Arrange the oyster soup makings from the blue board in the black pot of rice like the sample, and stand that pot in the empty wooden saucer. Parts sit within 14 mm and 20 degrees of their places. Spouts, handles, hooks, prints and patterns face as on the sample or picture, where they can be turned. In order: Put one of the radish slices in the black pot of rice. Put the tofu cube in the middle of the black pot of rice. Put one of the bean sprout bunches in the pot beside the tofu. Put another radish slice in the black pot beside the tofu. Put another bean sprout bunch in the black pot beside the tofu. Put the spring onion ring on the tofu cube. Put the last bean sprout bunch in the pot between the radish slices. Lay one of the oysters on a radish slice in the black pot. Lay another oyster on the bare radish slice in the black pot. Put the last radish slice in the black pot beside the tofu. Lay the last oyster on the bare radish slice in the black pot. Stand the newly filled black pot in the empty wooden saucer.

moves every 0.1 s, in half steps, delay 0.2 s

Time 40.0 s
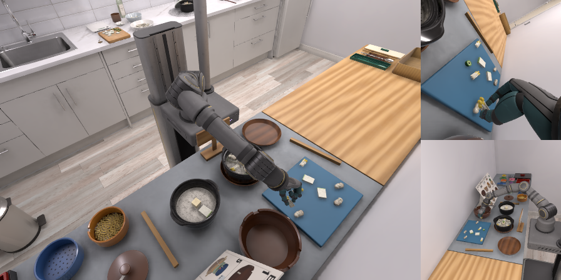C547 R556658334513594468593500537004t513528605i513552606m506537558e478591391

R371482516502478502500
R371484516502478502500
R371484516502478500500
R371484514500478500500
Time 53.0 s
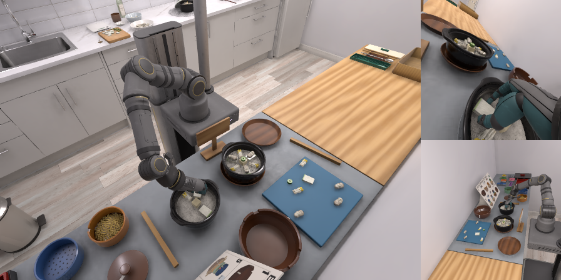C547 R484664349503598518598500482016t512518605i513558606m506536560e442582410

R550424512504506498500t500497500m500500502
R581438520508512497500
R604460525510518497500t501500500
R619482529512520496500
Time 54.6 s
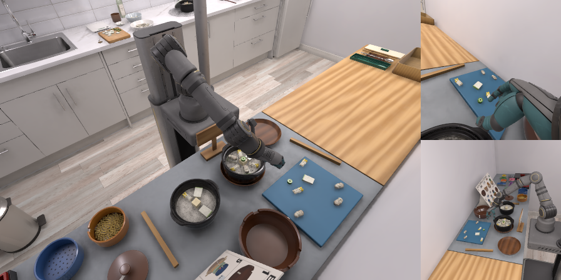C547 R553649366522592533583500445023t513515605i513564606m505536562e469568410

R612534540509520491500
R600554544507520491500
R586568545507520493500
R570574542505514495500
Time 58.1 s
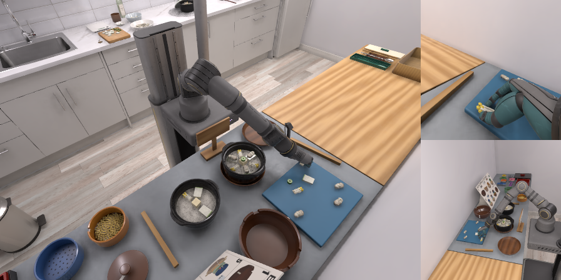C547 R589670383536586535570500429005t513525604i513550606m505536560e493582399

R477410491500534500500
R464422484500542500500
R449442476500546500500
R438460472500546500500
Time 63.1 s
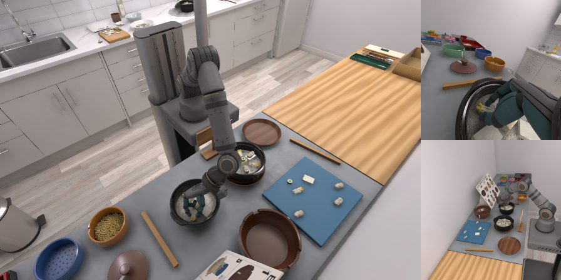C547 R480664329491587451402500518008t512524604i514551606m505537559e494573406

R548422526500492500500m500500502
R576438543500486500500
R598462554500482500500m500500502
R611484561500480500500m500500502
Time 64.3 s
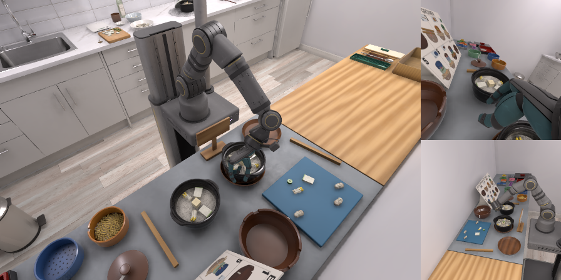C547 R520649351504586450400500492013t512521604i513557606m505536562e500563423

R613500562500478500500
R614508556500478500500
R615522546500478500500
R606550525500478500500
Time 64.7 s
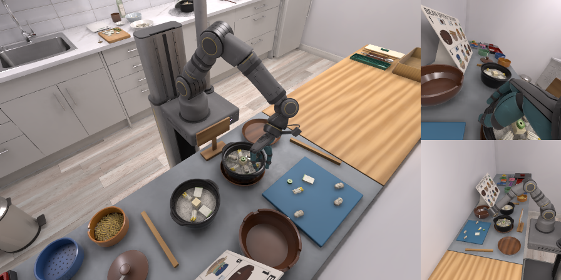C547 R540649362510587451402500480013t512521604i513557606m505536562e506565425

R593572500500480498500
R570582481500486498500
R549576474500492498500
R526550479
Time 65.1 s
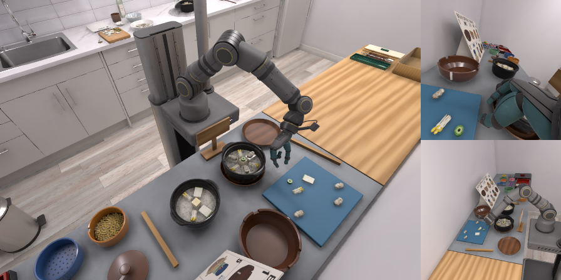C547 R560654369516587453406499467013t512521604i513557606m505536562e516573423

R511524489
R501506496
R498500498500498500500
hold
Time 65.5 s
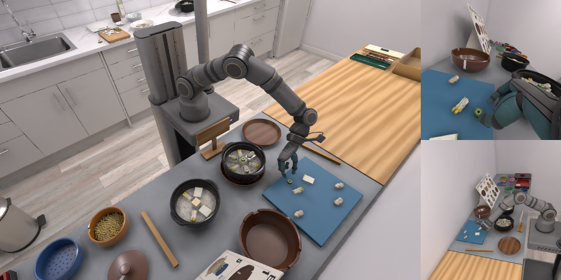C547 R568666365518587453407500463013t512521604i513557606m505536562e522582420

hold
hold
hold
hold
hold
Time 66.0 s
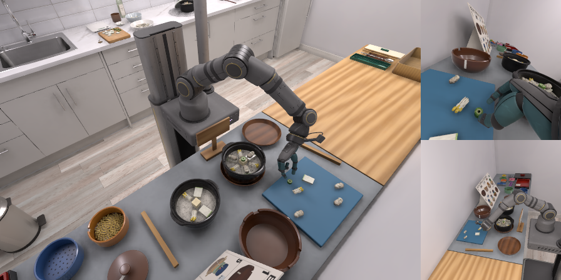C547 R568666365519587454407500462013t512521604i513557606m505536562e522582420

R498498498
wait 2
R501514492t501497500i500503500
R504526485
R506532481
R506528483t500499500
hold
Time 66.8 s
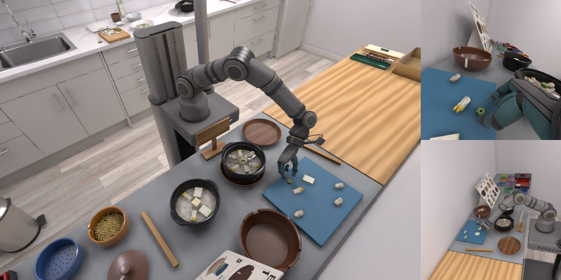C547 R568669364519587454407500462017t513519604i513560606m505536562e523583419

hold
R498502498
hold
hold
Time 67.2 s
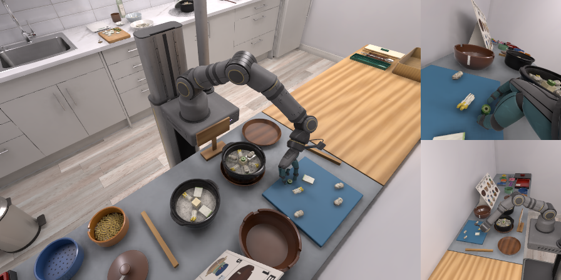C547 R569672362519587454408500462018t513518604i513560606m505536562e525586418

Rt500503500i500496500
Rt500505500i500494500
Rt500505500i500494500
Rt500505500i500494500
Rt500504500i500494500
Rt499504500i500493500
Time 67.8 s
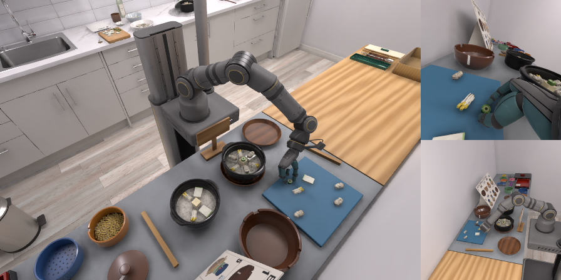C547 R569672362519587454408500462011t513522604i513556606m505536562e525586418

Rt499502500
Rt500503499i501495498m500500499
R500496500m500500498
R500482500t501504499
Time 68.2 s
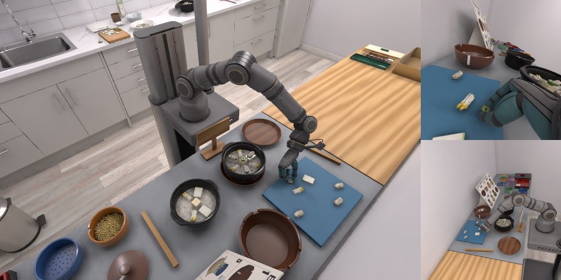C547 R569672362519586453407500462007t513524605i513551606m505536562e524586418

R496460499i500498499m500500498
R483434494
R464416488
R431422481e444428519
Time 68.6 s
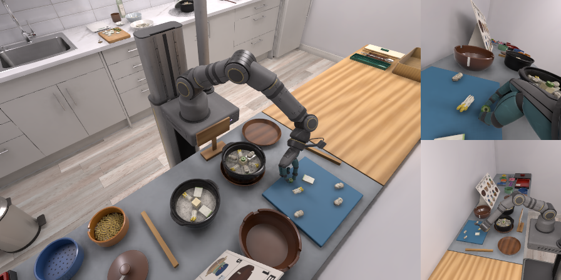C547 R569670362519587453407500462007t513524605i513550605m505537560e524585418

R400442474
R379466469
R370480464
R368490464
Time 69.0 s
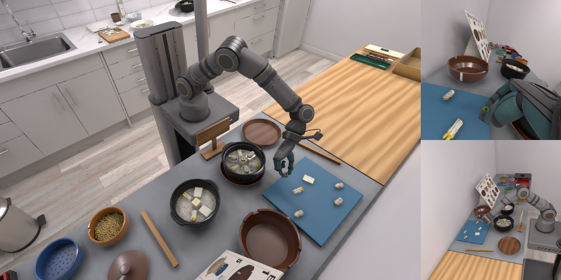C547 R559656360519586453408500462007t513524605i513550605m505537560e515573421

R366492465
R367494467
R368492464
R368492464
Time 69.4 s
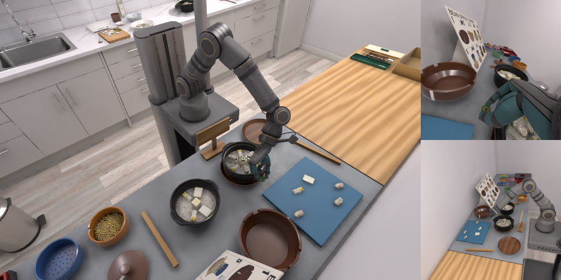C547 R540654354519586453408500462006t513524605i513550605m505537560e503564423

R368492464
R369494466
R369494466
R369498466
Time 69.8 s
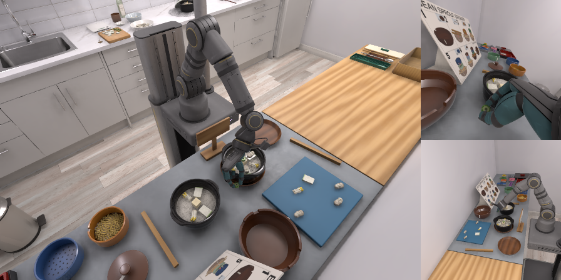C547 R514652348519586454408500462006t513524605i513550605m505537560e494559427

R375506466
R398522473
R429538481
R460542489
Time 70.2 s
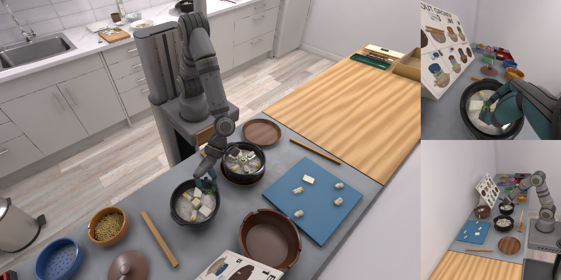C547 R494652342519586454408500462006t513524605i513550605m505537560e487558428

R483536496
R496522499
hold
hold
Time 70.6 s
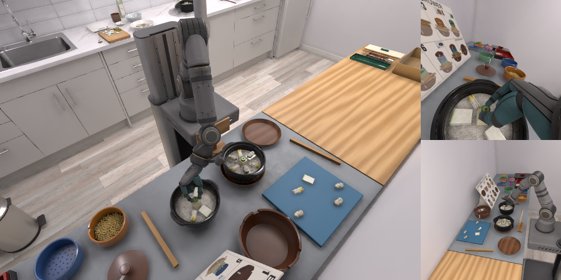C547 R482659339519587454408500462006t513524605i513550605m505537560e487560423

hold
R500502498t500503499i500498500m500500499
Rt500501500i500499500
R500498498t500499500i500501500m500500501
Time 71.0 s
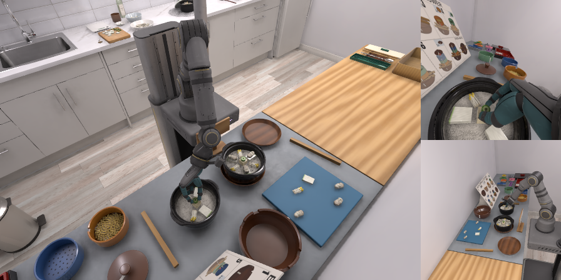C547 R481660339519587454408500462006t513524605i513550605m505537560e487560422

R500492500t500498500m500500501
R502472500t500498500i500502500
R506452501500498500500t500497500i500503500
R525436503502488500500t500495500i500506500
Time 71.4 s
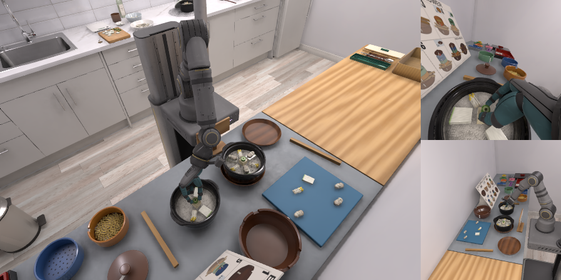C547 R481659339519587454407500462009t513523605i513552605m505537560e487560422

R547434506502476500500t500497500i500506500m500500501
R569454507502466500500t500499500
R580480508502460502500m500500502
R586502507502456502500
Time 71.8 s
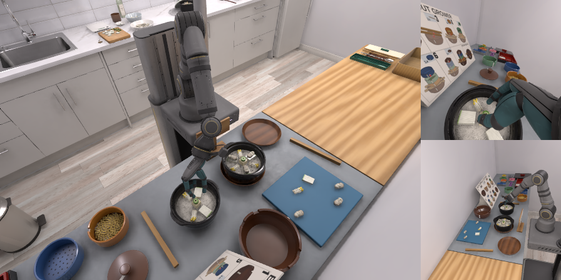C547 R487649340523587456411500454015t513519605i513557606m505537560e485557429

R586512509502454502500
R586516509502454502500
R588516509502454502500
R588516509502454502500
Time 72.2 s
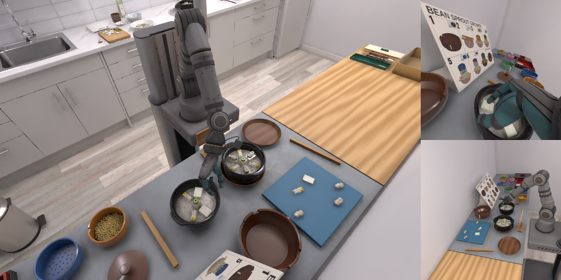C547 R502649342532588464426500433015t513520605i513558606m505537562e485556432

R586516507502454500500
R586518509502454502500
R586518509502454502500
R586518509500454502500
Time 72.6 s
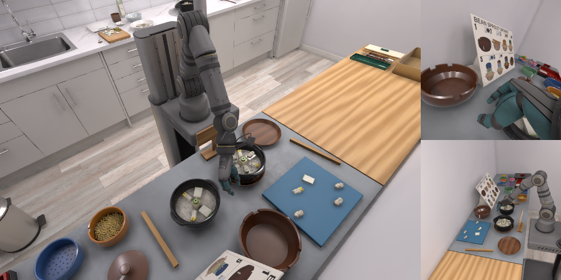C547 R517652344540588475447500415015t513520605i513558606m505537562e487557430

R586516507500454502500
R586516507500454502500
R588514507502454502500
R588514507500454502500
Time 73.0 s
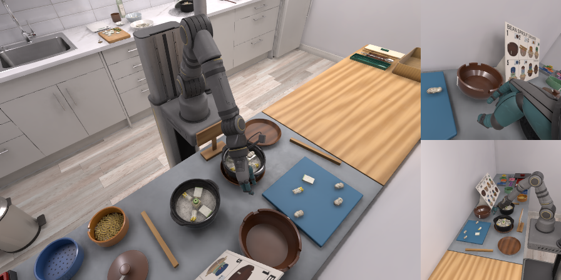C547 R532655346543589487473500404015t513520605i513558606m505537562e490559426

R588514509500454502500
R588516509500454500500
R588516509500454500500
R590518507500454500500
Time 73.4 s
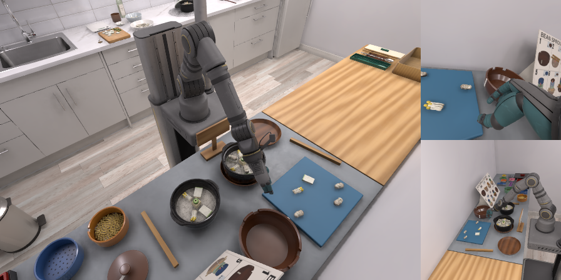C547 R548658348543590500500500400015t513520605i513558606m505537562e491562420

R590520509500456502500
R584528509500466502500
R576534510500478500500
R549526508
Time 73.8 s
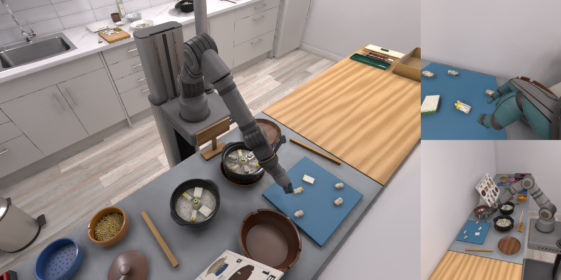C547 R563662350541591512527500404015t513520605i513558606m505537562e492568411

R525514505
R506502501498498500500
hold
hold
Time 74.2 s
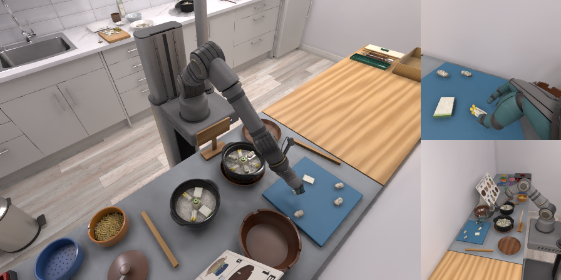C547 R571666351540591515533500406015t513520605i513558606m505537562e497573408

R506514501t500499500i500501500
R512528502
R515534504
R513528504
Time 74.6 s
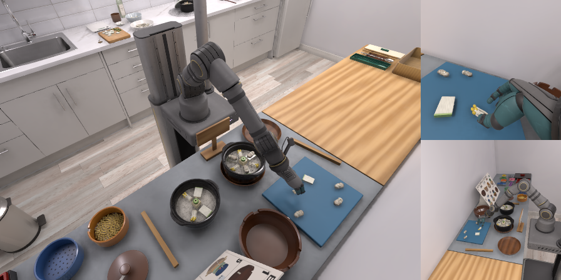C547 R571666351539591514534500406015t513520605i513559606m505537562e498573407

R506516503
hold
hold
hold
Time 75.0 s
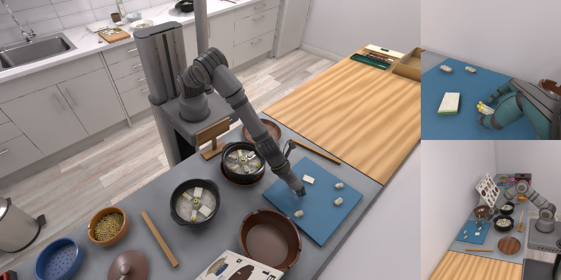C547 R574672352539591514534500406016t513519605i513559606m505537562e499576405

Rt500504500i500496500
Rt500506500i500494500
hold
Rt500505500i500494500
Rt500505500i500494500
Rt500505500i500494500
